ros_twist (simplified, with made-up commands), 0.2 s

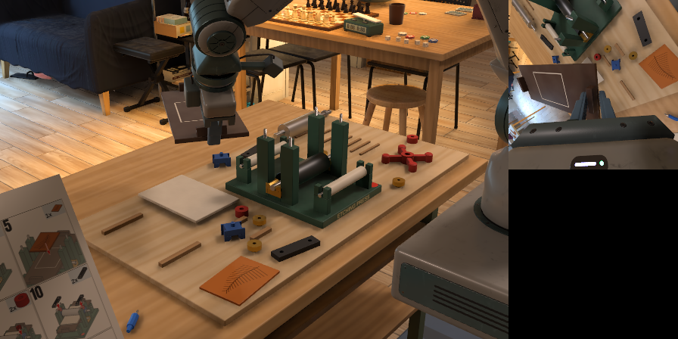R 499 253 223, 38 -27 -88, -72 51 -47, 22. Base. Camera -224 935 615, 62 -66 -42, -74 -67 -2

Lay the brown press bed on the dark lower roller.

twist: {linear: {x: 0.053, y: -0.097, z: -0.005}, angular: {x: 0.01, y: -0.01, z: -0.90}}
gripper: {position: 0.000}
cmd_vel: {linear: {x: 0.000, y: 0.000}, angular: {z: 0.00}}
